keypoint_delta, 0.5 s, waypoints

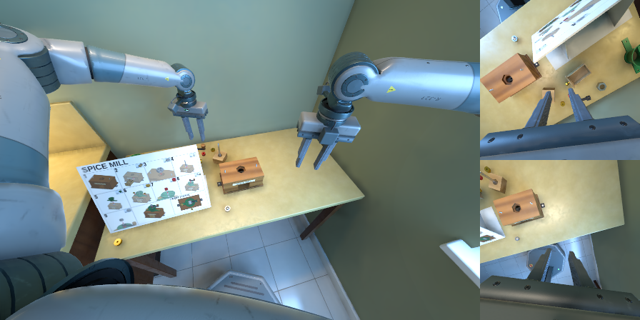R 212 385 323, 0 100 0, 98 0 -17, 44. L -195 478 558, 0 100 0, -99 0 17, 44. Base. Camera 706, 0 75 66, 100 0 0

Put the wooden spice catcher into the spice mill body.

R500500501500500498500500498 L487584519527500436469500566 B500500500
